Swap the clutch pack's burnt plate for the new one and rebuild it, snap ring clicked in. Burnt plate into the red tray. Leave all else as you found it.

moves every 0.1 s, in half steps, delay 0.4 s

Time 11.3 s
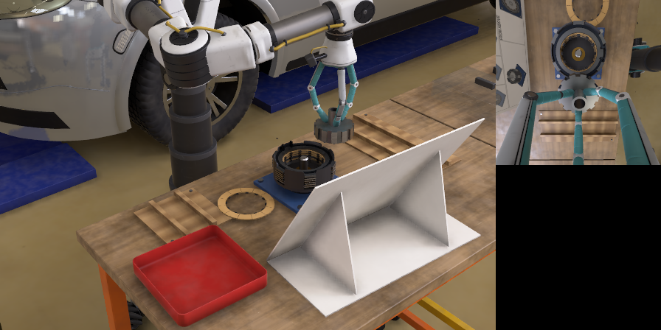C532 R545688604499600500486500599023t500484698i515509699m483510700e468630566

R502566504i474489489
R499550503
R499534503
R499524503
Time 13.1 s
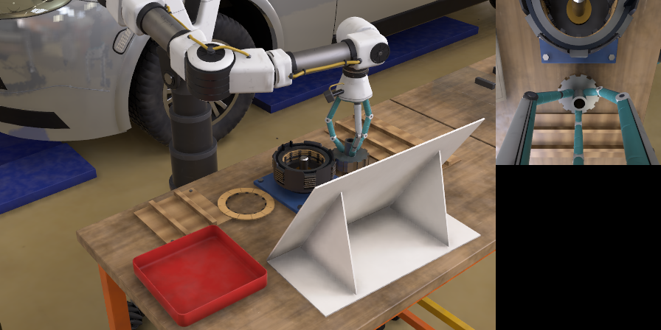C532 R555714611500600500486500599023t500484698i515509699m484510699e475642573

R499496503t500512496i480492492m521489491
Rt500504499i493497498m507496498
Rt500499500i501500500m499500500
Rt500499500i501500500m499500500
Rt500499500i502501500m499501500
Rt500498500m499501500
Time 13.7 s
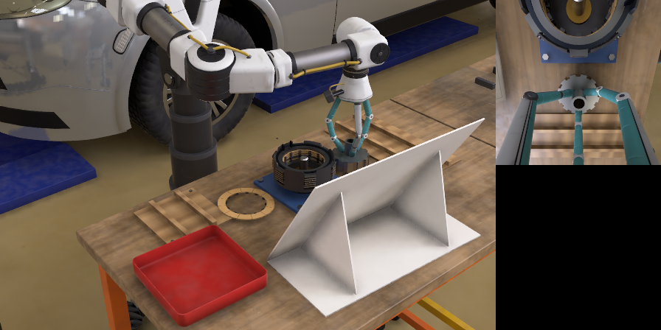C532 R555714612500600500486500599023t500484698i515509699m483510699e475642573

Rt500494500i505503500m496503500
Rt500491500i507504500m494503500
hold
hold
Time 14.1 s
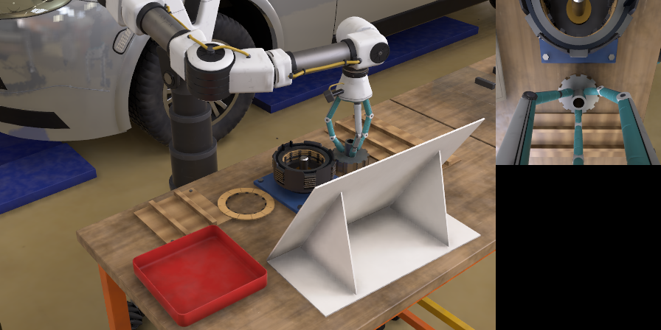C532 R555714612500600500486500599028t500481699i518510700m481511700e475642573

R500498504
R500496504
R500492504
R499480503
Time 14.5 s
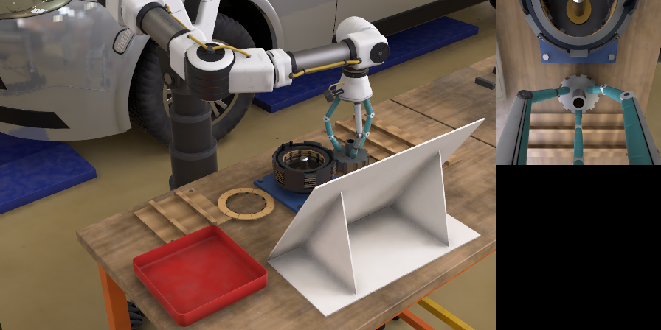C532 R555714612500600500486500599043t500472699i524514700m476514700e475642573

R499464503
R498442501500498500500
R496426500500494500500
R479420494500486500500
R455428486500476500500
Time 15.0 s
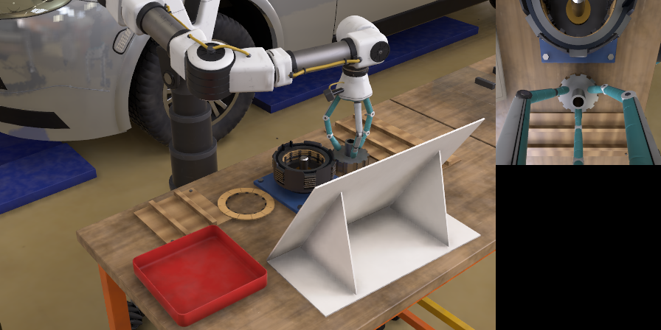C532 R555713612500600500486500599044t500472699i525514700m475514700e475642573

R427448473500468500500
R404468467500464500500
R392484461500462500500
R388492461501460502500
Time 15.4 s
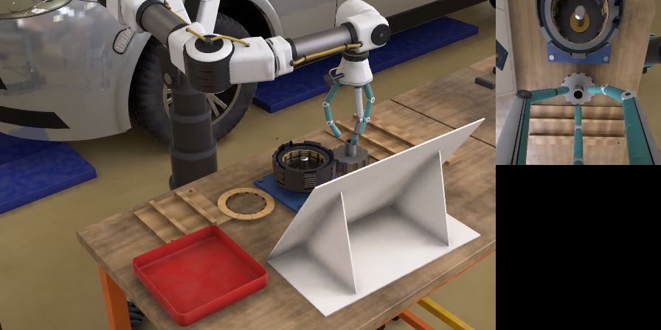C532 R554702611500600500483500599044t500472699i525514700m475514700e475636572

R389498460501460502500
R396504464499462503500
R417512471499468503500
R442520482499476503500
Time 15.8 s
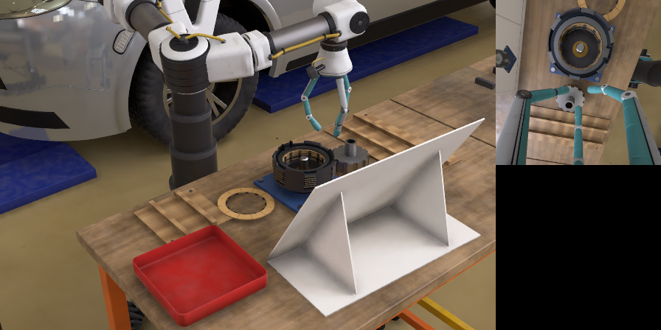C532 R540695606501600500464501593044t500472699i525514700m475514700e462633563

R470526493
R488526497
R497520504
R501514502
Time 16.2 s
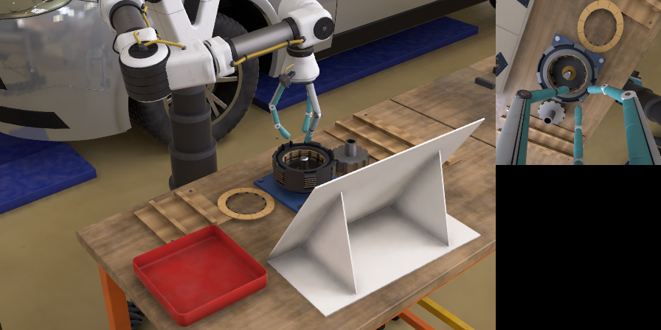C532 R521696599501600500444501583044t500472699i525514700m475514700e444633556

hold
hold
hold
R500498504
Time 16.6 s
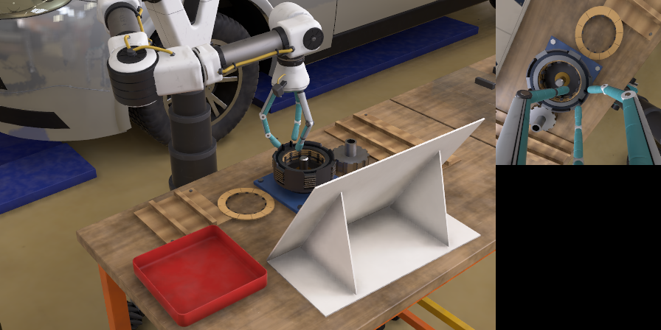C532 R517700598500600500439500579044t500472699i525514700m475514700e440635556

hold
Rt500502501i497499500m503498500
Rt500507501i492496500m508495500
R499500503t500511500i489494500m511494500
Rt500512500i489494500m510494500
R499502503t500505498i493496497m508496497
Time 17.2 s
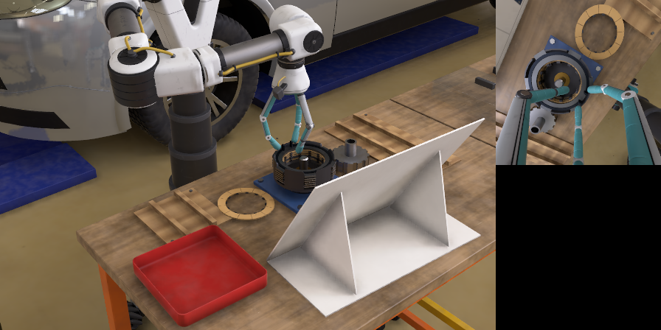C532 R517702598500600500439500579044t500472699i525514700m475514700e440636556

Rt500510495i481490492m519490491
R501502502t500518491i470484485m531484485
R499500503t500518492i467483484m534483484
R501498502i467485485
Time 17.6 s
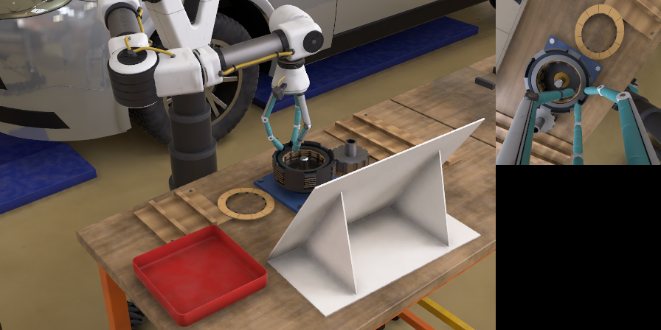C532 R517702598500600500439500579026t500485700i519510701m481509701e440636556

Rt500502499
Rt500499501
hold
hold
